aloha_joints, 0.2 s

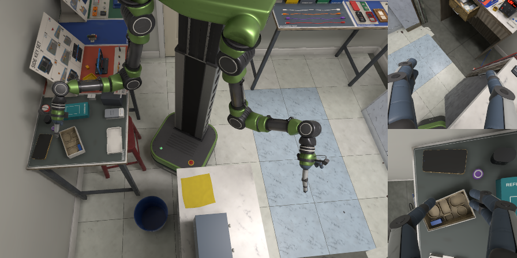R joints 40 8 101 45 -77 101, 540 -491 98, 35 -17 -92, -80 -57 -19, 64, tips 0 -41 145, 12 40 147, -12 40 147. L joints 82 12 118 46 -91 89, 251 739 246, 20 61 -77, 97 -23 7, 126, tips 0 75 145, 12 -74 147, -12 -74 147. Torso joints 680. Base. Camera 818 345 1332, -44 -15 -89, -44 90 6
[1.427, 0.207, 2.061, 0.809, -1.588, 1.561, 1.00, 0.000, 0.075, 0.145, 0.012, -0.074, 0.147, -0.012, -0.074, 0.147, 0.700, 0.140, 1.757, 0.779, -1.338, 1.764, 0.51, 0.000, -0.041, 0.145, 0.012, 0.040, 0.147, -0.012, 0.040, 0.147, 0.680, 0.000, 0.000, 0.000]

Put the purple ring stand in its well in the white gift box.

[1.425, 0.207, 2.061, 0.806, -1.588, 1.561, 1.00, 0.000, 0.075, 0.145, 0.012, -0.074, 0.147, -0.012, -0.074, 0.147, 0.767, 0.338, 1.547, 0.602, -1.361, 2.178, 0.51, 0.000, -0.041, 0.145, 0.012, 0.041, 0.147, -0.012, 0.040, 0.147, 0.680, 0.000, 0.000, 0.000]
